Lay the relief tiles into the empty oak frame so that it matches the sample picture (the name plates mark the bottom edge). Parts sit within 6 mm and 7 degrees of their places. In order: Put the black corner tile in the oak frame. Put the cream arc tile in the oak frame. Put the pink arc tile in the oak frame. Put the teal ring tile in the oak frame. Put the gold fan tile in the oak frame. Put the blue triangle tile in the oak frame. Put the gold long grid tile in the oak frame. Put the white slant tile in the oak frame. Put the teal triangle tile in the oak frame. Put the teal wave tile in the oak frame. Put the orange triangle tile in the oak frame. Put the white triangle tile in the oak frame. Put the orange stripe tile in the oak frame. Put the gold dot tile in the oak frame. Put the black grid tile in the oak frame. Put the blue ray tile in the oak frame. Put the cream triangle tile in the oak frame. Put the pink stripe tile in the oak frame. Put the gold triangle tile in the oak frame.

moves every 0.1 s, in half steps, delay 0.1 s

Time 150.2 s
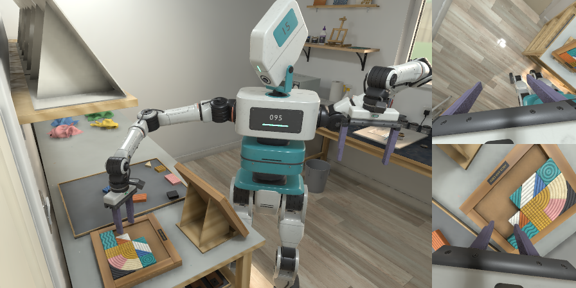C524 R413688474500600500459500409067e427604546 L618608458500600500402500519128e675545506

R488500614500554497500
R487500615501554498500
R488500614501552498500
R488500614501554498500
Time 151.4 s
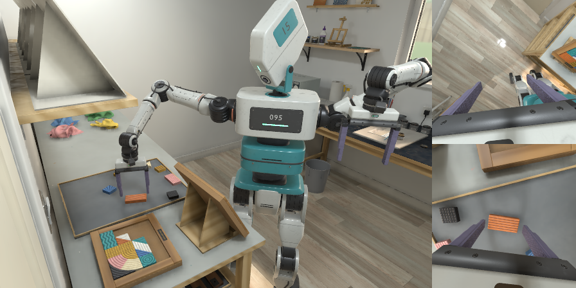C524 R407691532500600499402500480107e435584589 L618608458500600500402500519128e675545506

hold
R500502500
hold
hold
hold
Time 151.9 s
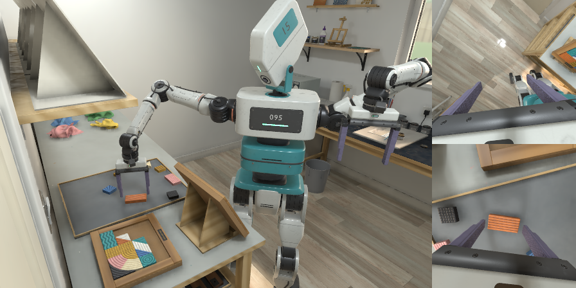C524 R407692532500600500402500480107e435584589 L618608458500600500402500519128e675545506

R500514500
R501524498502500501500
R502522501
R500514500
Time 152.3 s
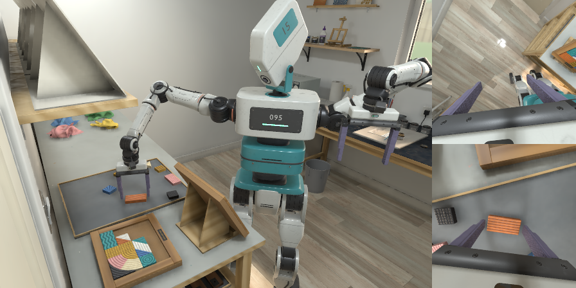C524 R407695532500600500402500480107e434584587 L618608458500600500402500519128e675545506

hold
hold
R502500501500500500477
hold
hold
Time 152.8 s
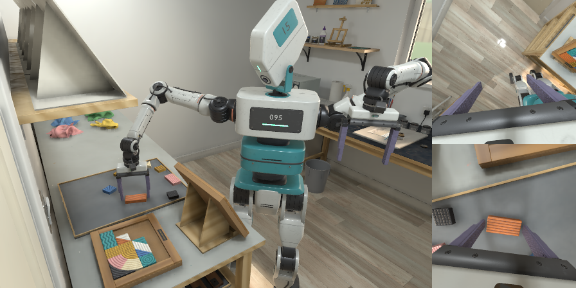C524 R407696532500600500402500480103e434585587 L618608458500600500402500519128e675545506

hold
hold
hold
R500476500
R501454496500502500500
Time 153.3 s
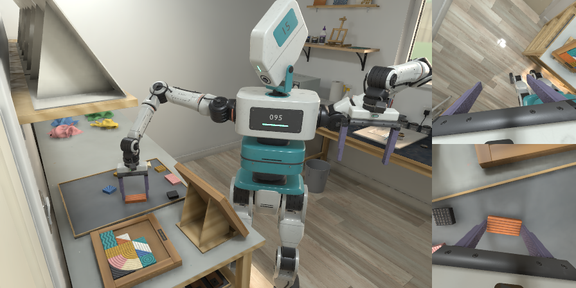C524 R407696532500600500402500480094e434585587 L618608458500600500402500519128e675545506

R510450478500510500500
R523458455501520498500
R536476426501530498500
R546494404500538500500
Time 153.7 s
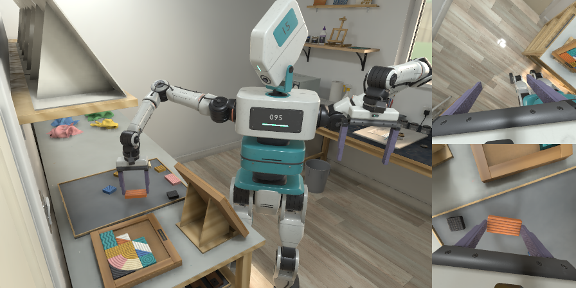C524 R410686525500600501400500491094e435583588 L618608458500600500402500519128e675545506

R551500395500544500500
R554500394498546499500
R554500394497544500500
R552500393499544502500
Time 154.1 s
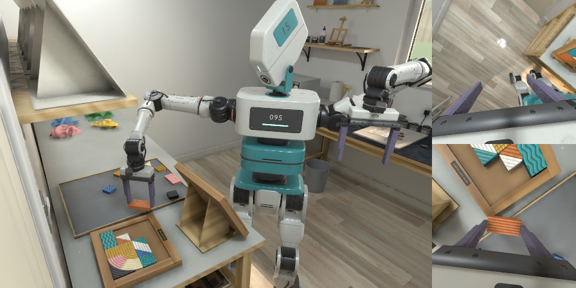C524 R422686502500600501403500524094e429591574 L618608458500600500402500519128e675545506

R554500392500546500500
R555500393498546499500
R554500394497544500500e505538401
R552500393499544502500e513528395
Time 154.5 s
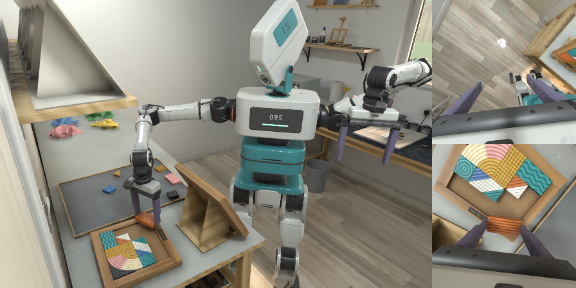C524 R435686475500600500419500559094e427604548 L618608458500600500402500519128e675545506

R551500398499542502500
R548500405499540502500
R540502422498534499500
R532502438498526499500
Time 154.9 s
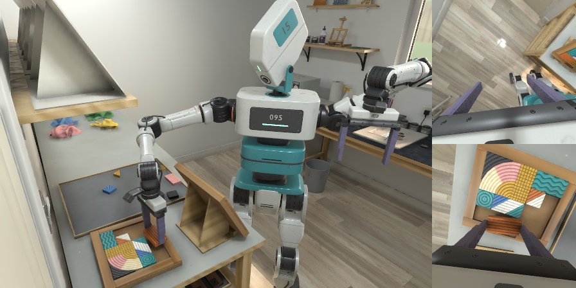C524 R445686456500600500438500579094e431609531 L618608458500600500402500519128e675545506

R521504458499518502500
R513506474499512502500
R506506487
R502506494
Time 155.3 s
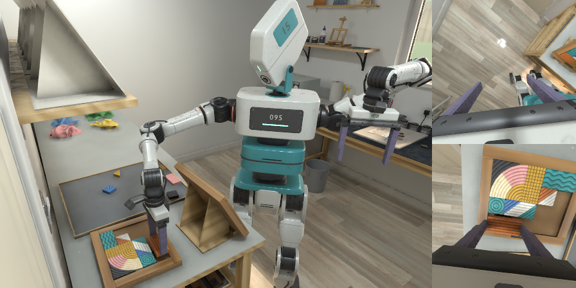C524 R449687448500600500449500586094e435611521 L618608458500600500402500519128e675545506

hold
R500502500500500500500
hold
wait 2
R502506501
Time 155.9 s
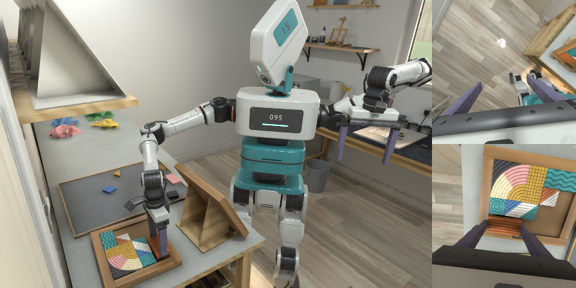C524 R449688447500600500449500586094e436612521 L618608458500600500402500519128e675545506

R500512500500502500500
R496512499
R493510497
R498514493
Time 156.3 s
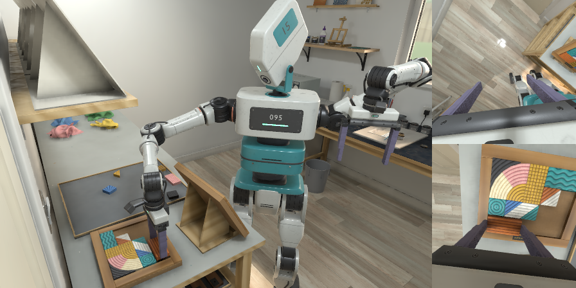C524 R449690447500600500450500586094e436612520 L618608458500600500402500519128e675545506

R503518493500500500510
R501512496500500500506
R498504499
hold
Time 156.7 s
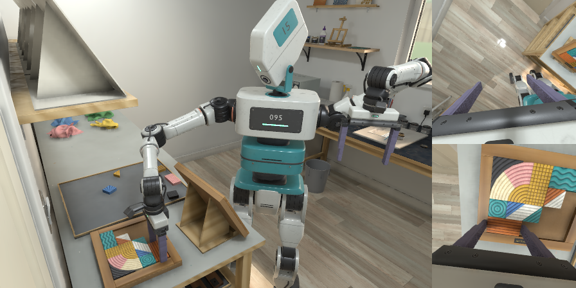C524 R449693446500600500450500586104e437614519 L618608458500600500402500519128e675545506

hold
hold
hold
hold
hold
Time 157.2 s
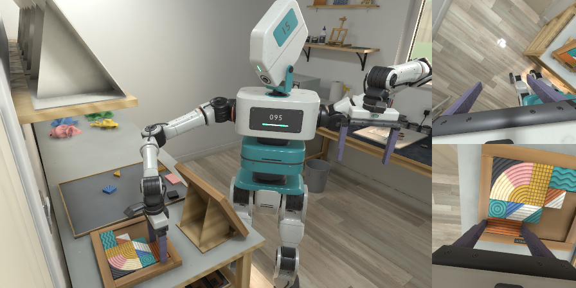C524 R449693446500600500450500586100e437614519 L618608458500600500402500519128e675545506

hold
R500478500
R500458500
R500450500
R500456500
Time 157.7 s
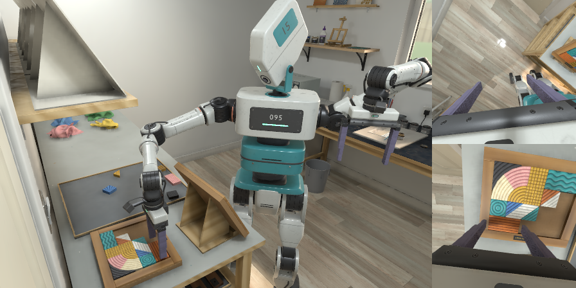C524 R449687446500600500450500586100e436612520 L618608458500600500402500519128e675545506

R501474498
hold
R500500500
hold
B500500499
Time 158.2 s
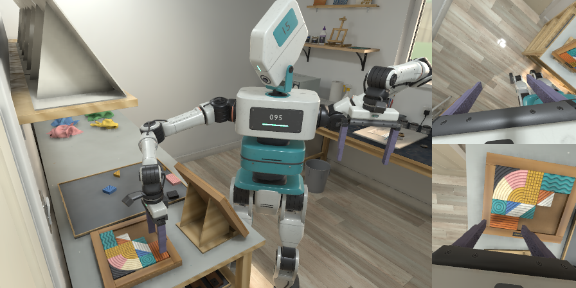C524 R449682446500600500450500586100e436610520 L618608458500600500402500519128e675545506

B497500490
R500500500 B491500473
R498500503 B485501456
L498498503 B482501445
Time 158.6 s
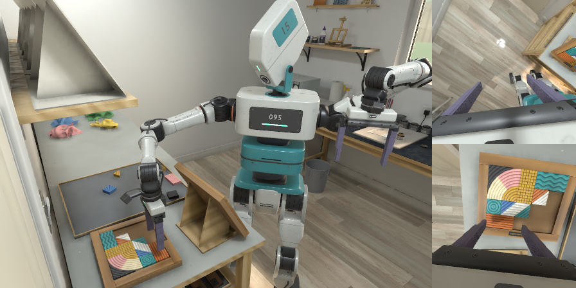C524 R444682455500600500455500589100e434610533 L613608457500600500403500525128e672545501

B481501442
R500500500 L498500499 B482501445
B485501455
B491500471
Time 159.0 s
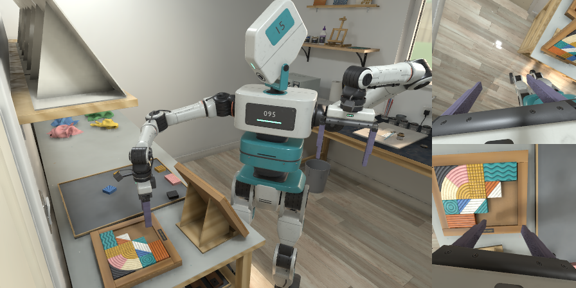C524 R431682482500600500469500595100e434610557 L599608458500600500408500539128e665545493

R502500496
R502500495 L502502496
L503502497
hold
